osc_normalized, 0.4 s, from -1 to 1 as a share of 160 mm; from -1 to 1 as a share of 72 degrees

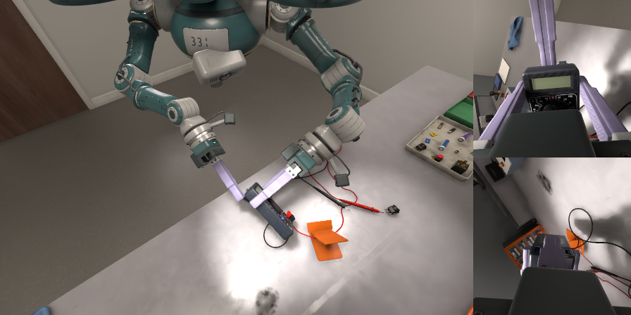R 485 140 129, 59 64 -50, -69 8 -72, 0. L 485 186 131, 50 -66 -55, -69 8 -72, 69. Camera 723 196 562, -61 -14 -78, -17 98 -5

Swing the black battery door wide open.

[-0.043, 0.003, 0.040, 0.000, 0.000, 0.000, 1.00, 0.000, 0.000, 0.000, 0.000, 0.000, 0.000, -0.47]
